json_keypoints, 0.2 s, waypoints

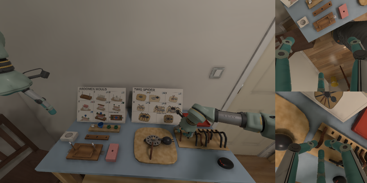R 527 -297 84, 29 -1 -96, -4 -100 0, 22, tips 0 -19 146, 17 9 147, -17 10 147. L 368 399 396, 0 0 -100, 0 -100 0, 142, tips 0 82 147, 71 -41 147, -71 -41 147. Base. Camera 116 2 627, 87 1 -50, 1 -100 0
{"right": {"points": [492.0, -295.4, 199.1, 527.6, -275.8, 84.2, 525.9, -318.3, 84.4], "thumb": [0.0, -19.5, 146.4], "index": [16.6, 9.3, 146.9], "middle": [-16.6, 9.8, 146.6]}, "left": {"points": [368.2, 399.4, 516.1, 368.0, 318.4, 396.1, 367.9, 480.5, 396.1], "thumb": [0.0, 82.0, 146.6], "index": [71.1, -41.0, 146.5], "middle": [-71.1, -41.0, 146.5]}, "base": [0.0, 0.0, 0.000]}

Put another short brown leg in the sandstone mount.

{"right": {"points": [491.9, -295.2, 188.5, 527.7, -275.4, 73.7, 526.0, -318.2, 73.8], "thumb": [0.0, -19.7, 147.2], "index": [16.6, 9.3, 146.2], "middle": [-17.3, 9.4, 146.6]}, "left": {"points": [368.2, 399.2, 516.1, 368.0, 318.3, 396.1, 367.8, 480.4, 396.2]}}
